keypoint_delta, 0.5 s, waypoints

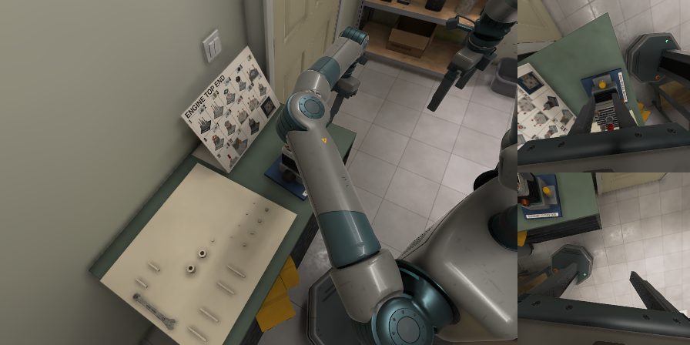R 525 661 648, 0 100 0, 79 0 62, 128. L 175 770 681, -21 96 -18, 67 1 -74, 40. Base. Camera 988, -6 86 52, 100 6 0

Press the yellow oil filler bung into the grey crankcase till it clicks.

R500500500 L503444499520504515520505515 B500500500
